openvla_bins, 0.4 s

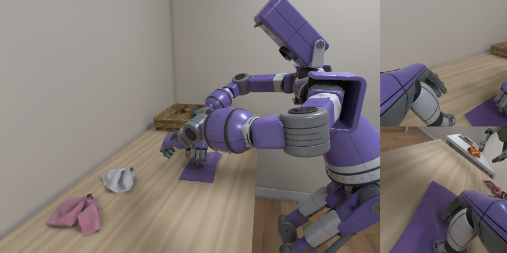R 59 163 1167, 3 95 31, -31 30 -90, 42, tips 15 18 124, 21 75 125, 4 75 125, -12 76 122. L -38 96 917, 13 66 74, 90 25 -37, 45, tips 15 -17 125, 21 -77 125, 4 -77 125, -13 -77 122. Base. Camera 1333, -3 -95 -30

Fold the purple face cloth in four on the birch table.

128 130 129 128 128 128 95 128 133 128 128 125 128 128 124 128 128 123 128 128 128 128 128 128 128 119 128 128 128 128 128 128 128 128 128 128 128 128 128 128 128
